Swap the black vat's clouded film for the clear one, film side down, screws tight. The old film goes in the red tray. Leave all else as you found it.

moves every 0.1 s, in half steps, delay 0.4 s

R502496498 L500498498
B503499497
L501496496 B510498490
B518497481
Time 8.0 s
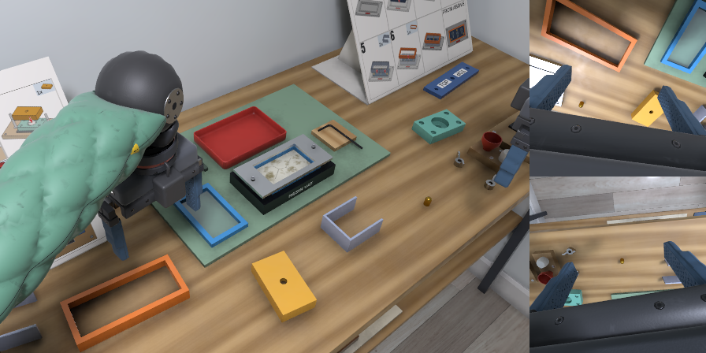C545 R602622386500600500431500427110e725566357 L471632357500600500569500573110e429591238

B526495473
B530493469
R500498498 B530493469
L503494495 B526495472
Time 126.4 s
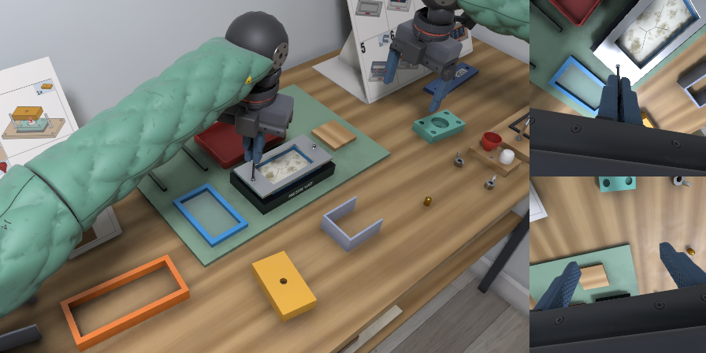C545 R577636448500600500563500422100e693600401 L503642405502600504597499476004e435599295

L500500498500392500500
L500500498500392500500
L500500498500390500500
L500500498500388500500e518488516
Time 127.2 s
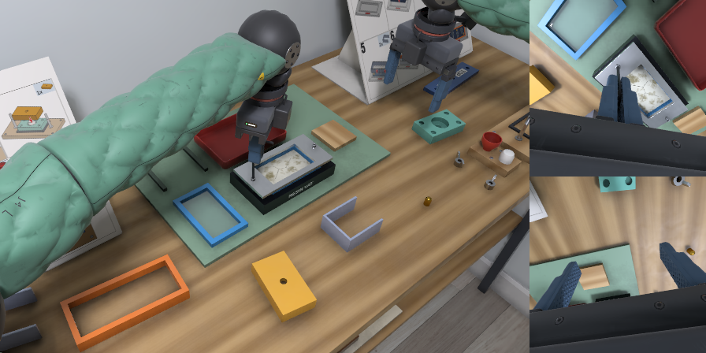C545 R577636448500600500563500422100e693601401 L503642405496600502518499598004e437592297

L498500498498390500500e515490513
L498500498498388500500
L497500497500388502500
L497500497500390502500
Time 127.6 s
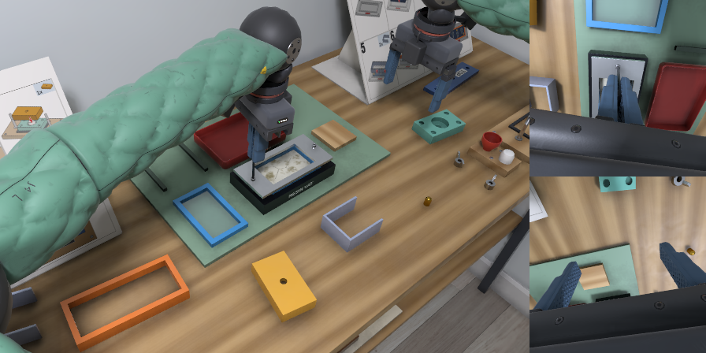C545 R577636448500600500563500422100e693601401 L503642405496600498439499579004e439588298

L497500497498390500500
L497500497498390500500e512486506
L499500496500390502500
L499500496500388502500
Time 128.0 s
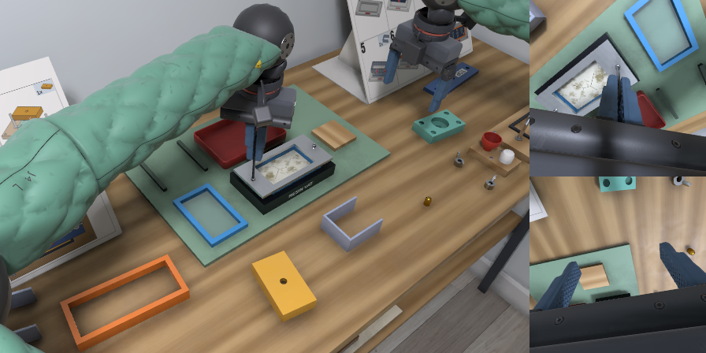C545 R577636447500600500563500422100e693600401 L503642406499600496400500507004e440584297

L499500496500390500500
L499500494500390500500
L499500494500390500500e513472501
L499496496500414500500
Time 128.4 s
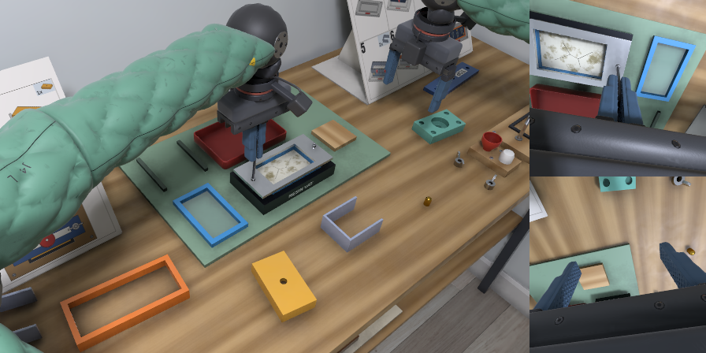C545 R577636447500600500563500422100e693601401 L503642406503600496428500430004e441579296

L499490496498460500500
L500486498500514500500
L500486498500568500500
L500490498502600500500
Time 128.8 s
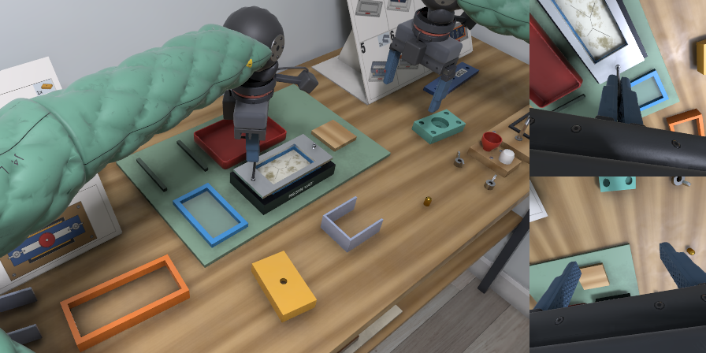C545 R577636447500600500563500422100e693601401 L502642405505600500504500400004e441572293

L502494498500612500500
L502496500500612500500
L502496500500612500500
L502496498502610500500
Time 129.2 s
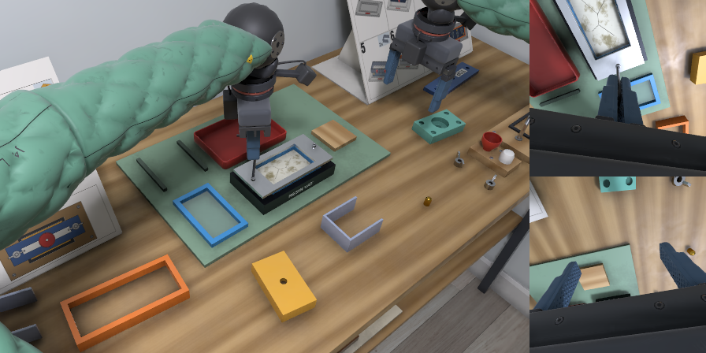C545 R577636448500600500563500422100e693601401 L502640405505600499498499400004e441572293

L503494497502608500500e508526519
L503496495500610500500
L503494495500610500500
L501496496500612500500
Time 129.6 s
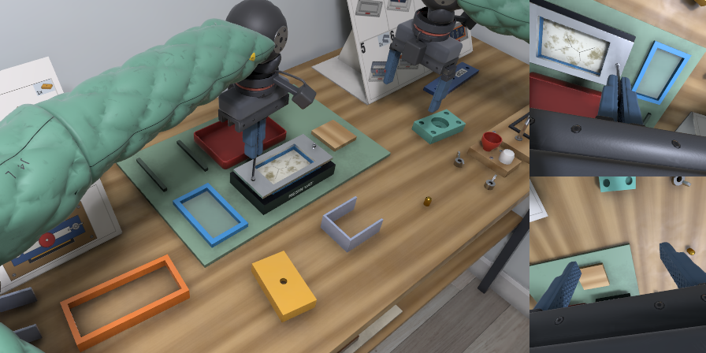C545 R577636448500600500563500422100e693601401 L503640406503600495423499436004e441579296

L501496496500612500500
L501496496500608500500e505520513
L501496496502610500500
L501494496502612500500
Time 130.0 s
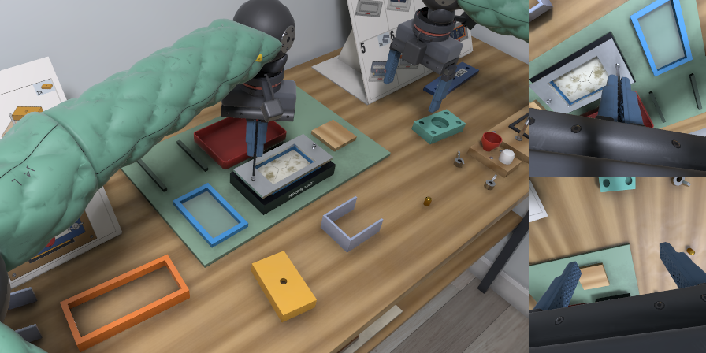C545 R577636447500600500563500422100e693601401 L503639405499600495401500513004e441583297

L499496494500608500500
L499496496500610500500
L499494496500610500500
L499496494500610500500e499520504
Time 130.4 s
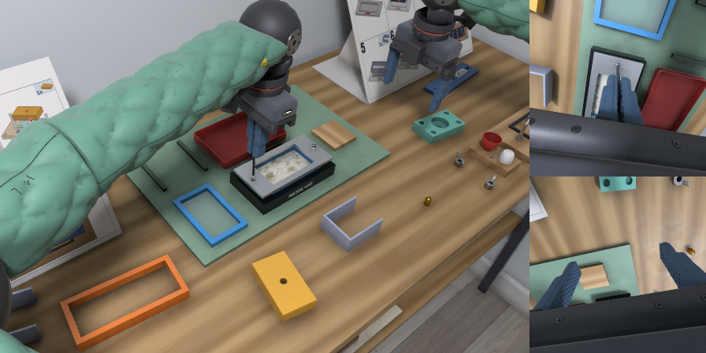C545 R577636448500600500563500422100e693600401 L503639405496600498445499583004e440587297

L499496494500608500500
L499494496500608500500
L499496496500608500500
L497496497500606500500
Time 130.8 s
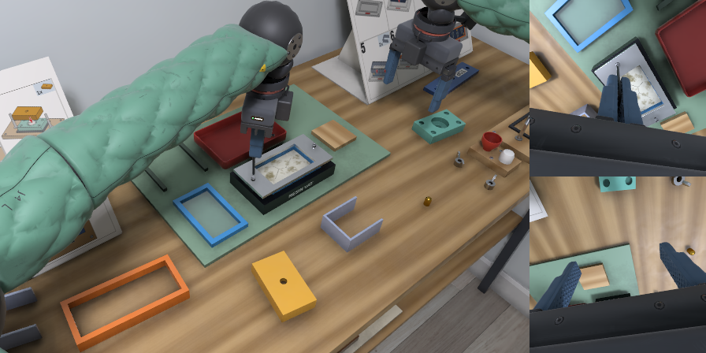C545 R577636448500600500563500422100e693600401 L503639405496600502524499597004e438591297

L498496498500606500500
L498496498500606500500
L498494498500596502500e507514511
L497496497500562502500
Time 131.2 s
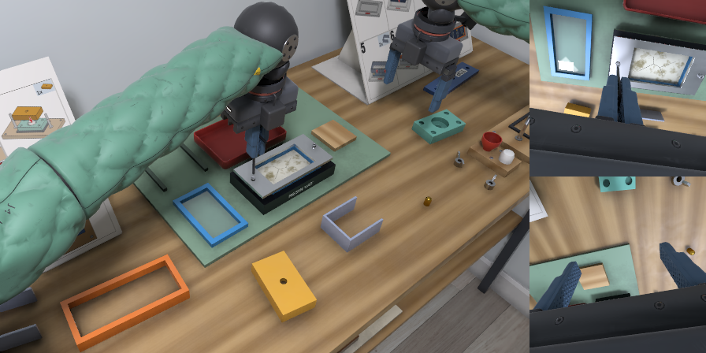C545 R577636448500600500563500422100e693601401 L503638404499600504587499548004e436594295

L499496496500522500500
hold
hold
hold
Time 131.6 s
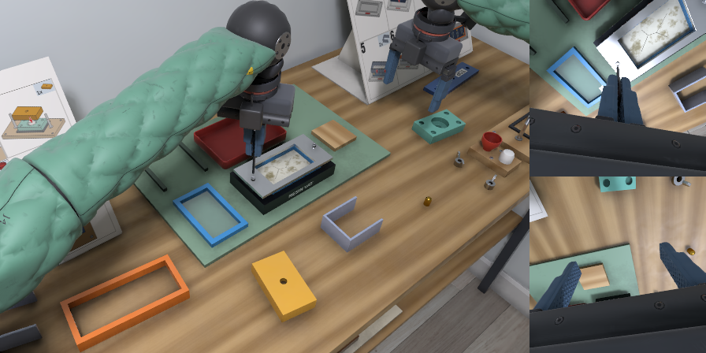C545 R577636448500600500563500422100e694601401 L502638405502600504596499473004e435598295

L502504498
L502512500
L502512500
L502506498
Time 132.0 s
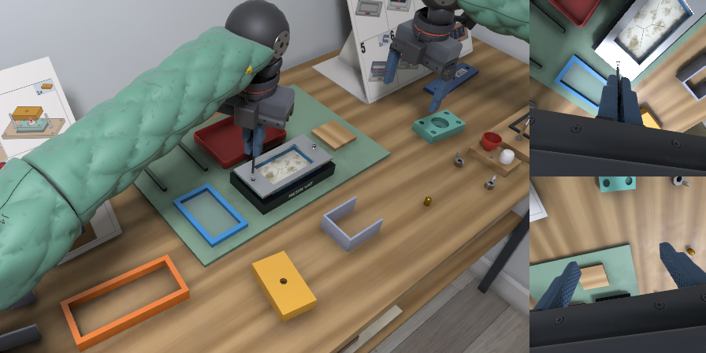C545 R577636448500600500563500422100e694601401 L502638404502600504593499464004e435598295

L499504496
L499502496
L500502498
L502504498
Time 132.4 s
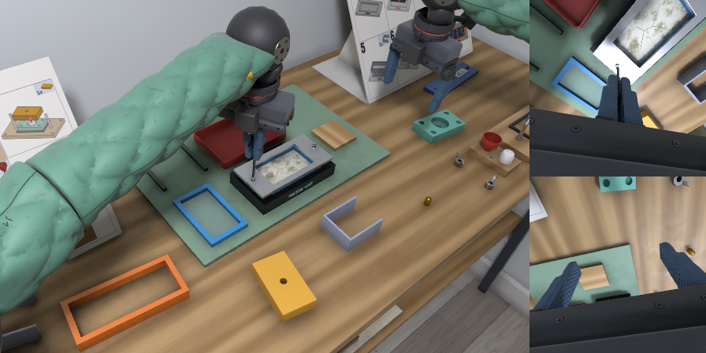C545 R577636448500600500563500422100e694601401 L503641405502600504593499464004e435599296

hold
hold
hold
L502502498500456500500
